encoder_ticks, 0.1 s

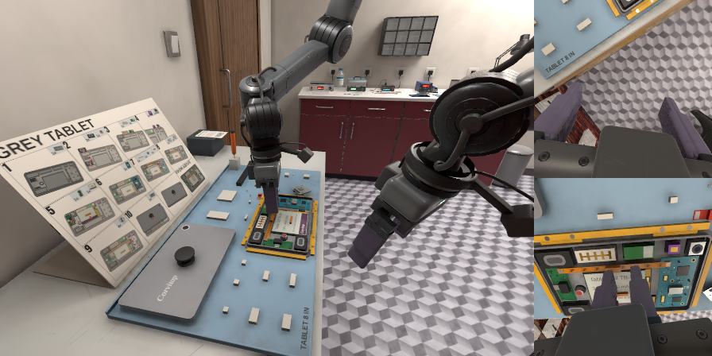R joints 15 7 -55 68 -54 -63 106, 283 4 51, -10 3 -99, -3 -100 -3, 19. L joints -57 20 -3 122 -24 -46 -12, 109 214 138, 18 -21 -96, -77 -64 0, 94. Torso joints 727. Base. Camera 254 511 395, 7 -88 -47, -100 -8 -1
2220,2124,1419,2821,1430,1332,3254,19,1397,2271,2013,3435,1778,1522,1916,94,727,0,0,2048

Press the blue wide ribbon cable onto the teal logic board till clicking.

2253,2207,1364,2883,1374,1407,3159,16,1397,2270,2013,3436,1779,1521,1916,94,726,0,0,2048
